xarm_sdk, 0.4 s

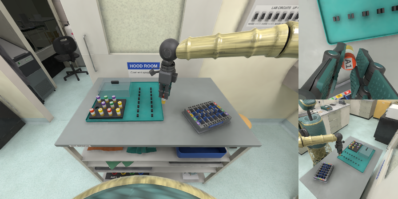R 625 23 164, 1 0 -100, 97 -25 0, 19. Head 11 42. Camera 133 15 553, 73 14 -66, 19 -98 0
arm.set_servo_cartesian([624.8, 23.1, 164.2, 179.8, -0.3, 75.4])
arm.set_gripper_position(147)
head.move(10.7, 41.6)

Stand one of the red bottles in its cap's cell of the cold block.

arm.set_servo_cartesian([634.8, -79.6, 160.0, 179.8, 0.0, 75.4])
arm.set_gripper_position(121)
head.move(10.8, 41.6)
